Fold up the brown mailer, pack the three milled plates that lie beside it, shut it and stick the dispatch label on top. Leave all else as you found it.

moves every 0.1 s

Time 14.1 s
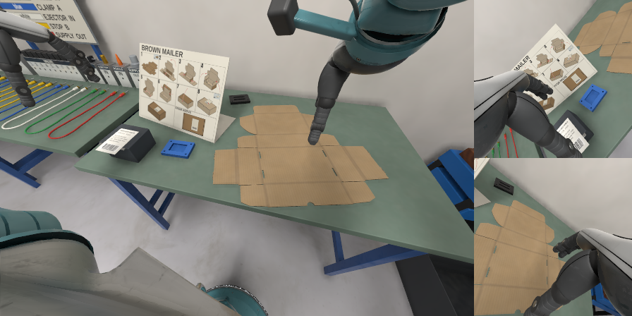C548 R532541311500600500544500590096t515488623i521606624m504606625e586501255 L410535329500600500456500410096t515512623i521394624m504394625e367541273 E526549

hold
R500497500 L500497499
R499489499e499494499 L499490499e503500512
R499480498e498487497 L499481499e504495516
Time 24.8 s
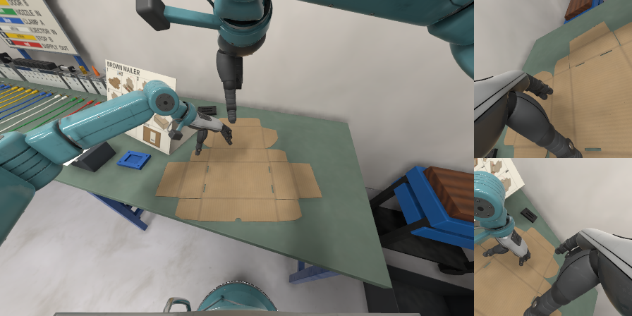C548 R494541326500600500500500600072t515488623i516606624m506544575e566505296 L476595348500600500411500454096t515512623i521394624m504394625e398553293 E500549

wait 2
R499502499499500501500
R496506496496498502500
R492512492493497504500e502507503
R488518488490496507500e504508503
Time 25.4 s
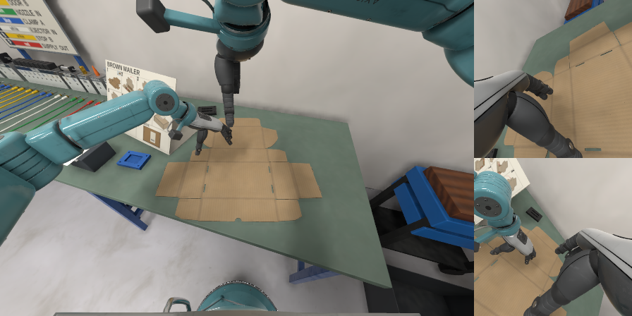C548 R492543324497600494498506600072t515488623i516606624m506544575e566507297 L476595348500600500411500454096t515512623i521394624m504394625e398553293 E500549

R484522482486495510500e504513505
R480524476481494513500e506517506
R477525470478494515500e505518506
R475523464474495518500e508521506
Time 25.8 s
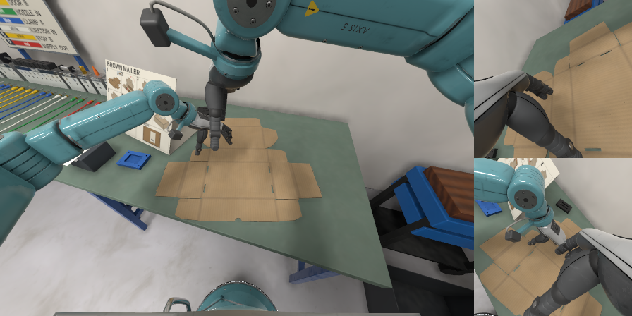C548 R483553314481593469487529595072t515488623i516606624m506544575e568513299 L476595347500600500411500454096t515512623i521394624m504394625e398553293 E500549

R473518459470496521500e507527507
R472511456467499523500e509529506
R471502456463502525500e509531505
R472492458459505526500e510535504
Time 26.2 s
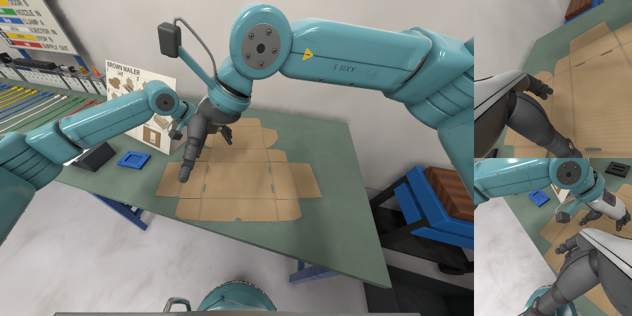C548 R470557294457558431470562572072t515488623i515606624m506544574e571524302 L476595348500600500411500454096t515512623i521394624m504394625e398553293 E500549

R474483466455508526500e510539503
R477474478452513526500e511540500
R480470492448518524500e510542498
R483469508444522521500e510544495
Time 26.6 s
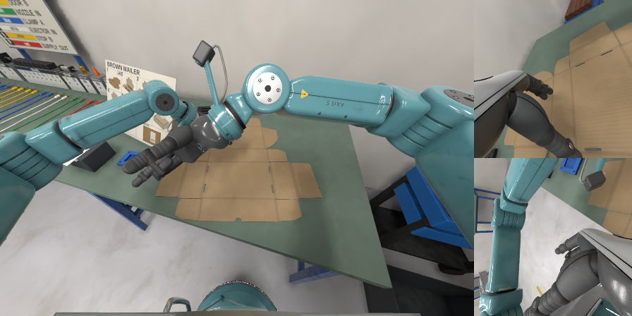C548 R459544283434485426451583528072t515488623i515606624m506544574e575540302 L476595348500600500411500454096t515512623i521394624m504394625e398553293 E500549

R487475526439525517500e507545493
R493486541434526512500e506545490
R499504551430526508500e505545488
R504525555428526505500
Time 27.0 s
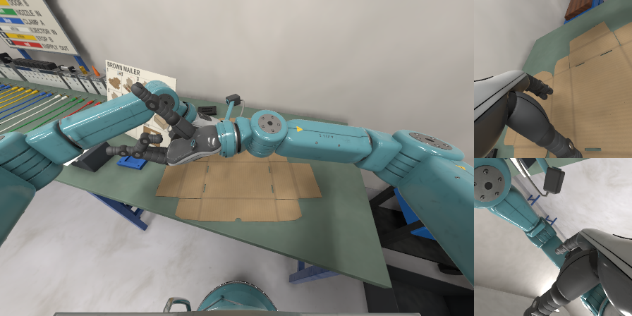C548 R455536302427432498435571472072t515488623i515606624m506544574e577559298 L476595348500600500411500454096t515512623i521394624m504394625e398553293 E500549

R508548553428525502500
R513565544427524500500e502542480
R516575530426522499500e500540478
R517575515424521501500e497537478
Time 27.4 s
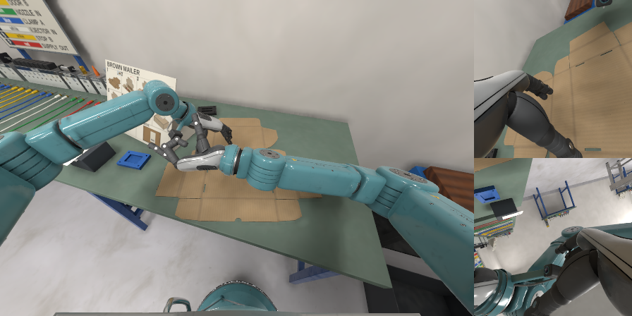C548 R461563323442477578419521446072t515488623i515606624m506544574e578576290 L476595347500600500411500454096t515512623i521394624m504394625e398553293 E500549

R515563502427520505500e493532479
R512549494433519509500e491527482
R510536489440519510500e490523484
R509529486446518510500e490520485
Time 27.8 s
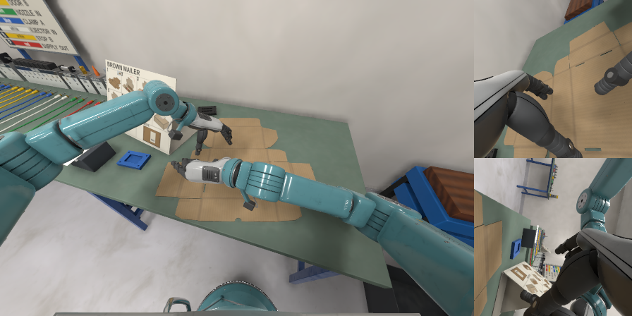C548 R467588322463556574408468477072t515488623i515606624m506544574e575588282 L476595347500600500411500454096t515512623i521394624m504394625e398553293 E500549

R508523483451518510500e491518485
R507520482455517509500e492516485
R507517481458516507500e492514486
R506514481462514506500e493513487
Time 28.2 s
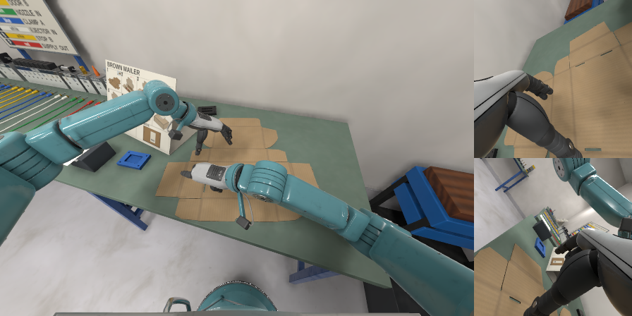C548 R470599312466589532414457528072t515488623i515606624m506544574e572595276 L476595348500600500411500454096t515512623i521394624m504394625e398553293 E500549

R506511482467513505500e494511488
R505508484471512504500
R504506486476510503500
R503505488481508501500
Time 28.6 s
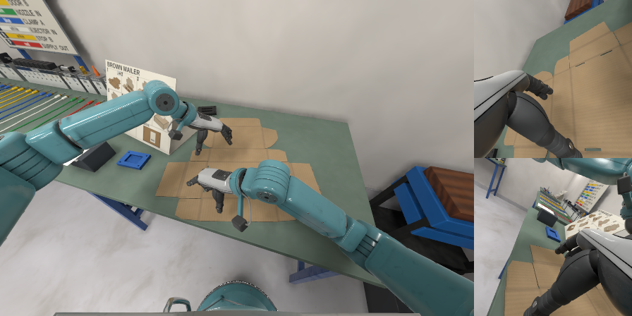C548 R472603304463593498424471558072t515488623i515606624m506544574e570600271 L476595348500600500411500454096t515512623i521394624m504394625e398553293 E500549

R503504491485506501500
R502502494489504501500
R501501496494502500500
hold
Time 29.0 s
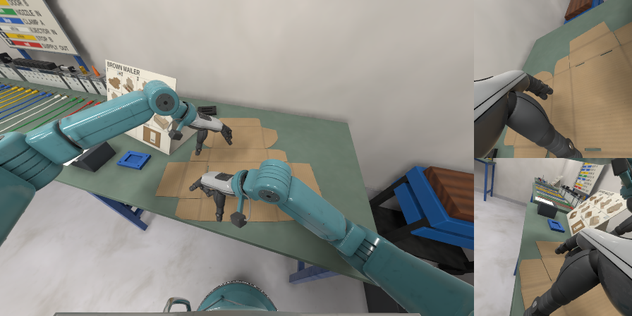C548 R473604301461591485428481567072t515488623i515606624m506544574e568601269 L476595348500600500411500454096t515512623i521394624m504394625e398553293 E500549

hold
hold
R500501496t500505501i500495501 L500513491t500495501i500505501m500506500
R500503491t500511501i500489501 L500527483t500489501i500511501m500511500
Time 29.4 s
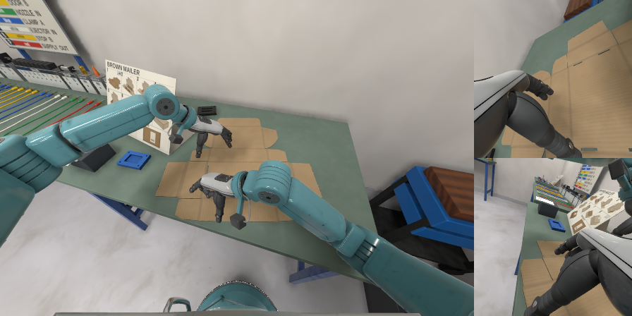C548 R473604299462591484428481567067t515491624i516602625m506544574e568601269 L476599345500600499411500454096t515509624i521398625m504397625e398554293 E500549

R500515488t500512501i500488501 L499535481t500489501i500512501m500512500
R500527488t500511499i500487495 L500534485t500488500i500512500m500512500
R500534488t500510494i500487487 L500523492t500488500i500511500m500512500
R500533489t500512486i500487483 L500508497t500488500i500511500m500512500
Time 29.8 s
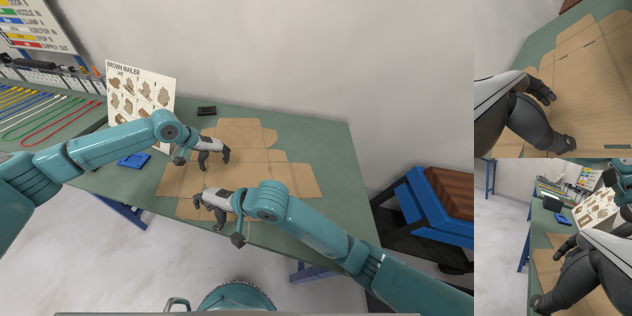C548 R473615294462591484428481567041t516507621i516582616m506544574e571605262 L476610340500600500411500454065t515493624i521414626m504413625e395561289 E500549

R500521493t501511484i501490488 Lt500495500i500502500m500502500
R501508497t500509488i500497495 Lt501483498i500510499m500505499
Rt500505494i500497499 Lt500497500i500503500m500503500
Rt500503498i500497500 Lt500491499i500507499m500506499
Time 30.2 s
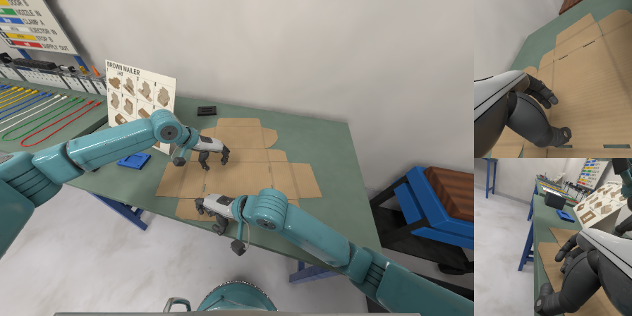C548 R473619293462591484428481567026t516518607i516575608m506544574e572606258 L476610340500600500411500454047t516482624i521422625m504419625e395561289 E500549

Ri500499500 Lt499505500i500498500m500501500
Rt501506499i501495498m500500498
Rt500502500i500499500m500499500 L500506501t500505501m500499501
Rt500505499i501494498m500500499 L500517502
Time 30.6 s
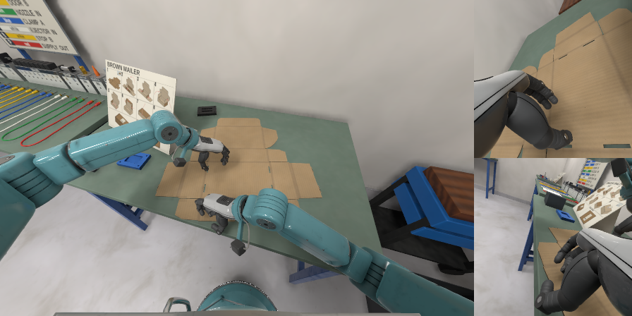C548 R473619293462591484428481567021t516522606i517572607m506543574e572606258 L476612340500600500411500454051t515486624i521420625m504420625e395561289 E500549

Rt500499501i500501501m500500501 L501525501
Rt500501500i500498500m500500499 L500525501
R500503501t500499500i499503501m500500501 L500522501
R500509503t500499500 L500517501
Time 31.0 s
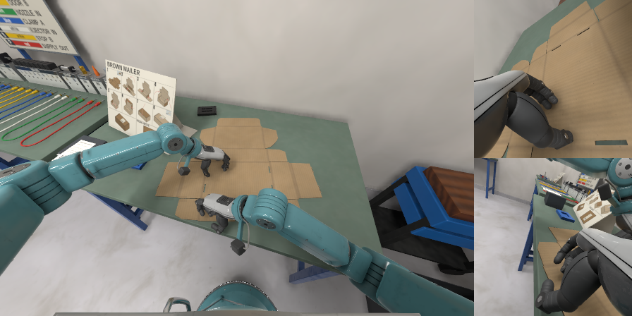C548 R473620293462591484428481567020t516522606i517571607m506544574e572606258 L476621341501600500411500454052t515488625i521420625m504420625e397566288 E500549

R500514504 L501511499
R500515505 L499511496m500499500
R500512507 L498511495t500498500
R501506509 L498511495500500500500
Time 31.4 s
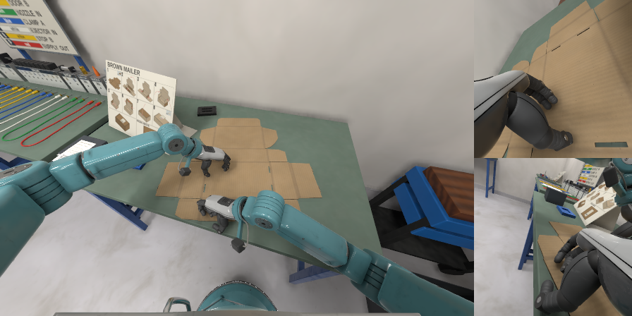C548 R473625295461591484428481567022t517521606i517573607m506544574e573606258 L476621341500600500411500454053t514487624i521419625m504420625e397566289 E500549

R501502510 Lt501498500m500499500
R500502511
R500502509 Lt503498500
hold
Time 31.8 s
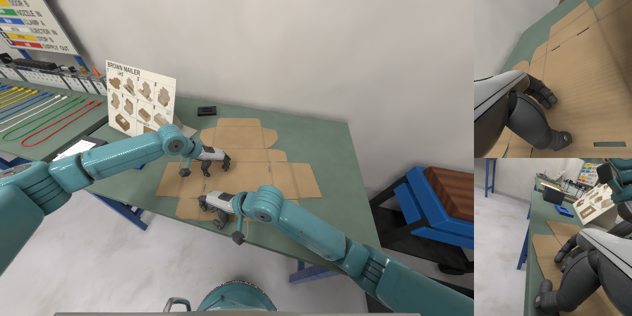C548 R474625299462591484428481567022t519521606i517573607m506544574e573605260 L476621341500600501411500454053t513487624i521419625m504419625e397566288 E500549

Rt497501500
Li501501501
Lt504498501m500500501
R500501502501500500500t496501500
R500500503507500500500 Lt504498501i501501500
R500500503513500500500t496501500 Lt505498501
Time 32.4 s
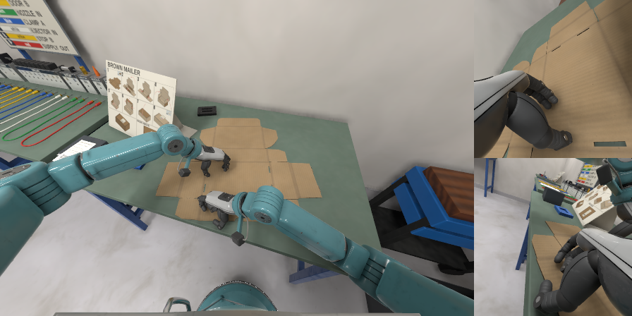C548 R473625299462592487428479566022t518520607i517573607m506544574e573606259 L476621341500600501411501454053t514487624i521419626m504419626e397566288 E500549

R501499503516500500500t495502500
R501499503515500500500 Lt505498500m500501500
R501498503512500500500 Lt506499500i500501500
R501497504510500500500t494503498
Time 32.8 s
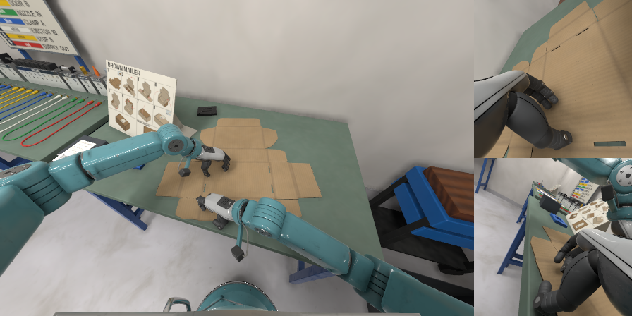C548 R473623299462592505428467561023t519520608i517573607m506544574e574607255 L476621341500600501411500454052t514487624i522420626m504419626e397566289 E500549

R501496504509500500500t494504498
R501494505508500500500t493504498 Lm500501499
R501493505508500500500t493505498 Lt507498500
R501491506508500500500
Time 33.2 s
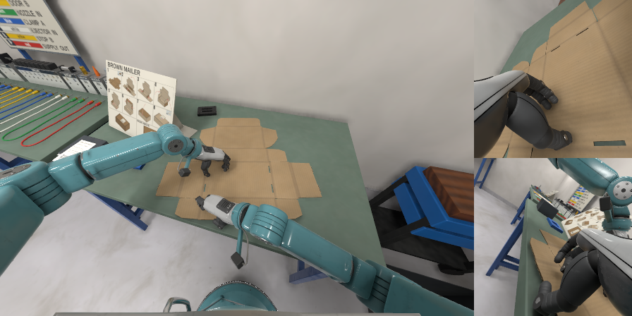C548 R473621299462591515428460557024t518519607i517573607m506544574e574608252 L476621341500600501411501454052t514486624i522420626m504420625e397566288 E500549

R501490507509500500500t493506497 Lt507499500m500499500
R501488507510499500500 Li500501500m500499501
R500488504510499500500t501500500
R500487505509500500500t504497501 Li499501500
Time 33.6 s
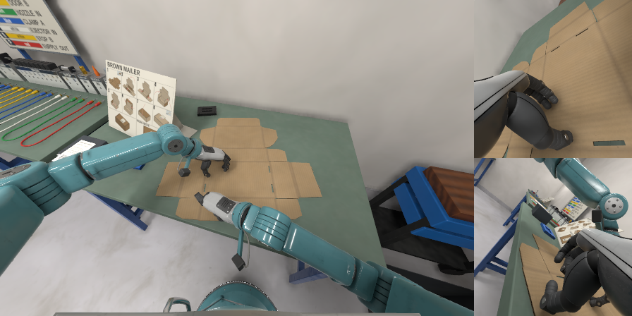C548 R474616301462588528428453551019t512524605i517573607m506544574e574608252 L476621341500600501411501454052t515487624i522420625m504419625e397566288 E500549

R499486508507500500500t505497501
R499486510506500499500t503498501 L499511497t506499501
R499491509503501493500 L499511499
R499495508500503486500 L499511501
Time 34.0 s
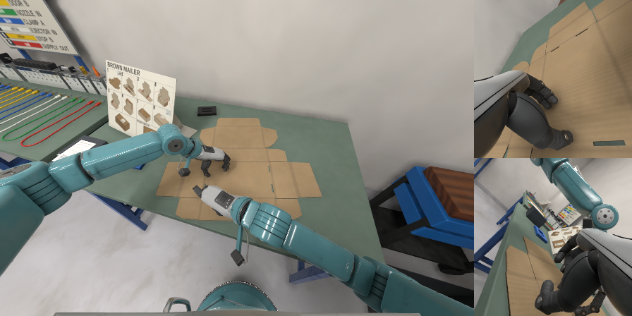C548 R474611305466587535426452548021t516521606i517573607m506544574e572607255 L476621341500600501411501454052t515487624i521420625m504420625e397566288 E500549

R498497507499504482500 L499511501
R498498508498504482500
R499498512496503484500 Lt504498500i500499500
R500498515493502487500 L498511499t504497500m500499500
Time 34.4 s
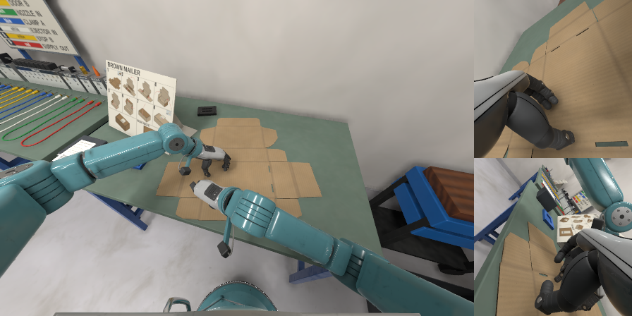C548 R474610308490594533420473553022t517521606i517573607m506544575e561605265 L476621341500600500411500454052t517488625i521421625m504420625e398566289 E500549

R507499520489501492500 Lt503497500i499498500
R514500523485501497500 Li499498500
R522502522485500499500e514487518
R528504520486500500500e526484519 Lt502497500
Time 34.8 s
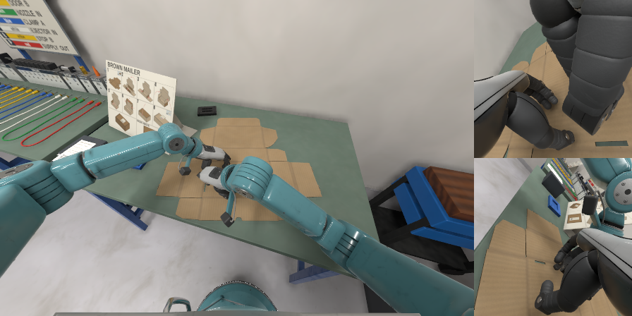C548 R480610316498599515418489557022t517521606i517573607m506544575e560599273 L476621341500600500411500454053t517488624i521421625m504420625e398566289 E500549

R532505519487500501500e528486514 Li500498500
R533505519488500501500e524490507 Lt501496500e499501499
R532506518491500500500
R530508518495501500500 Li500497500
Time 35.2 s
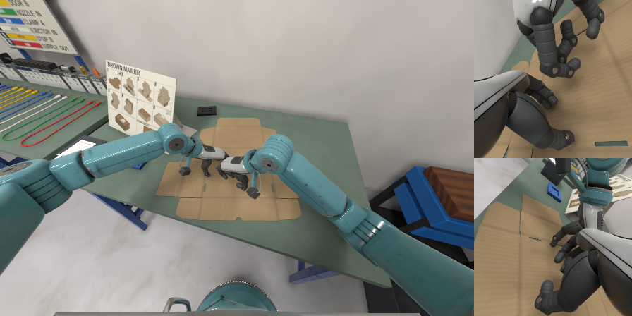C548 R493612323497600499418498558022t517521606i517573607m506544575e571595277 L476621341500600500411500454053t517488624i521421625m504420625e397565289 E500549

R528509517 Lm500499501
R525510516499500500500 Lt500496501
R518512515 Li500498501
R511512514 Lt500495501i500500501
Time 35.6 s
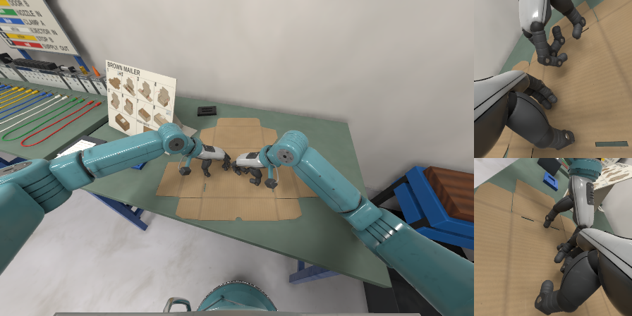C548 R503616329497600497419499558022t517521606i517573607m506544575e577593276 L476621341500600500411500454054t517488625i521418625m504420625e397565289 E500549

R505508509 Lt499495500i500502500
R501502502 Lt499496499i500501500
R500490492 Lt499493499i500504500m500501500
R500480483 Lt499489498i500506499m500503499
